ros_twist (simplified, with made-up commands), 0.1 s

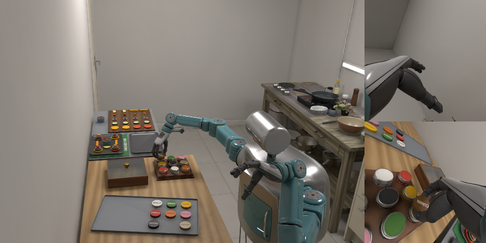R 321 -695 80, 1 1 -100, 93 36 1, 44, tips 15 18 124, 24 77 126, 7 77 125. L 455 260 468, 88 9 -46, -45 -8 -89, 96, tips 15 12 123, 21 -106 124, 4 -106 125. Base. Camera 1036 1012 1059, -41 -83 -38, -90 44 3

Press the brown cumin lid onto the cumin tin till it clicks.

right_twist: {linear: {x: -0.007, y: -0.035, z: -0.001}, angular: {x: 0.00, y: 0.00, z: 0.00}}
right_gripper: {position: 0.029}
right_thumb: {thumb_x: 0.000, thumb_y: 0.000, thumb_z: 0.000}
right_index: {index_x: 0.000, index_y: 0.000, index_z: 0.000}
right_middle: {middle_x: 0.000, middle_y: 0.000, middle_z: 0.000}
left_twist: {linear: {x: 0.000, y: 0.000, z: 0.000}, angular: {x: 0.00, y: 0.00, z: 0.00}}
left_gripper: {position: 0.096}
left_thumb: {thumb_x: 0.000, thumb_y: 0.000, thumb_z: 0.000}
left_index: {index_x: 0.000, index_y: 0.000, index_z: 0.000}
left_middle: {middle_x: 0.000, middle_y: 0.000, middle_z: 0.000}
cmd_vel: {linear: {x: 0.000, y: 0.000}, angular: {z: 0.00}}
